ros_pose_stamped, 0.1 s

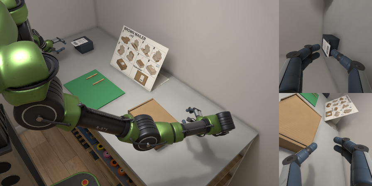R 680 -182 965, 14 90 -41, 65 22 72, 40, tips 0 -29 145, 12 28 147, -12 28 146. L 348 810 944, 91 23 -34, -33 -9 -94, 26, tips 0 22 146, 12 -21 147, -12 -21 147. Base. Camera 88 -733 1839, 37 64 -68, 87 -50 0
right_pose: {position: {x: 0.6798, y: -0.1815, z: 0.9650}, orientation: {x: -0.332, y: -0.770, z: -0.528, w: 0.135}}
right_gripper: {position: 0.0401}
right_thumb: {thumb_x: 0.0000, thumb_y: -0.0294, thumb_z: 0.1454}
right_index: {index_x: 0.0115, index_y: 0.0279, index_z: 0.1465}
right_middle: {middle_x: -0.0115, middle_y: 0.0278, middle_z: 0.1464}
left_pose: {position: {x: 0.3482, y: 0.8097, z: 0.9435}, orientation: {x: -0.647, y: 0.503, z: -0.355, w: 0.451}}
left_gripper: {position: 0.0263}
left_thumb: {thumb_x: 0.0000, thumb_y: 0.0224, thumb_z: 0.1458}
left_index: {index_x: 0.0115, index_y: -0.0209, index_z: 0.1465}
left_middle: {middle_x: -0.0115, middle_y: -0.0211, middle_z: 0.1467}
base: {forward: 0.0000, left: 0.0000, turn_left: 0.000}

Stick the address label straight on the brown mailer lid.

right_pose: {position: {x: 0.6803, y: -0.1805, z: 0.9651}, orientation: {x: -0.332, y: -0.770, z: -0.528, w: 0.134}}
right_gripper: {position: 0.0402}
right_thumb: {thumb_x: 0.0000, thumb_y: -0.0297, thumb_z: 0.1449}
right_index: {index_x: 0.0115, index_y: 0.0280, index_z: 0.1464}
left_pose: {position: {x: 0.3495, y: 0.8104, z: 0.9421}, orientation: {x: -0.646, y: 0.503, z: -0.355, w: 0.451}}
left_gripper: {position: 0.0267}
left_thumb: {thumb_x: 0.0000, thumb_y: 0.0225, thumb_z: 0.1460}
left_index: {index_x: 0.0115, index_y: -0.0212, index_z: 0.1462}
left_middle: {middle_x: -0.0115, middle_y: -0.0215, middle_z: 0.1468}
base: {forward: -0.0135, left: 0.0461, turn_left: -0.026}
